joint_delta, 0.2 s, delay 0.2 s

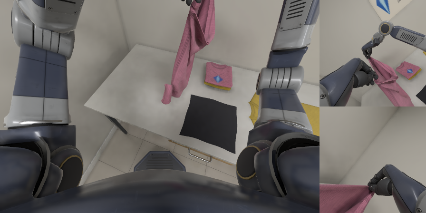R joints 31 88 -28 70 69 -69 -9, 659 -171 1322, 54 35 -77, 64 42 64, 0, tips 13 43 125, 21 49 125, 6 52 126, -12 47 122, -28 49 109. L joints 6 111 -45 94 61 -98 49, 431 -80 1323, 36 -22 -91, -77 47 -42, 0, tips 14 -61 119, 23 -50 126, 5 -41 122, -12 -47 122, -28 -49 109. Torso joints 565. Base. Head 0 60. Camera 100 -2 1409, 50 0 -87, 0 -100 0

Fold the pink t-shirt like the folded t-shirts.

R500447476535489535503500t507537480i498481490m498488493l500501500 L531447485569474507530500t504480487i496519491m500504498l500500500 B500500500 E500499
